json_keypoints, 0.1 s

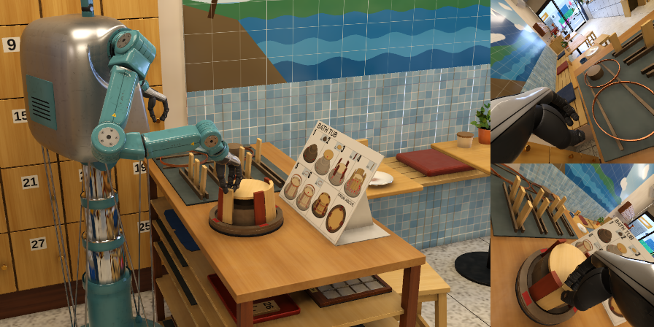R 197 -449 140, -3 -2 -100, 99 12 -3, 6, tips 15 35 124, 21 55 126, 5 56 125. L 450 266 176, 0 0 -100, -99 15 0, 20, tips 15 -29 125, 21 -64 126, 4 -64 125. Base. Camera -1007 -1823 864, 64 69 -33, 73 -68 -1
{"right": {"points": [200.1, -446.6, 260.0, 183.9, -450.8, 140.5, 209.7, -447.6, 139.7], "thumb": [15.2, 34.6, 124.0], "index": [20.9, 54.8, 125.6], "middle": [4.5, 56.3, 125.2]}, "left": {"points": [450.0, 265.6, 296.4, 430.4, 268.5, 176.4, 469.7, 262.7, 176.4], "thumb": [15.0, -29.4, 124.8], "index": [20.9, -64.1, 125.5], "middle": [3.8, -64.1, 125.4]}, "base": [0.0, 0.0, 0.000]}

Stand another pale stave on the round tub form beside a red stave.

{"right": {"points": [200.6, -446.6, 253.9, 187.4, -450.6, 134.3, 207.2, -448.1, 133.7], "thumb": [16.6, 48.6, 119.6], "index": [20.2, 45.1, 122.0], "middle": [4.7, 51.3, 123.0]}, "left": {"points": [450.1, 265.5, 296.6, 430.6, 268.4, 176.6, 469.8, 262.6, 176.6], "thumb": [15.1, -29.1, 124.9], "index": [20.9, -64.3, 125.5], "middle": [3.8, -63.9, 125.4]}, "base": [-0.1, -0.2, -0.001]}
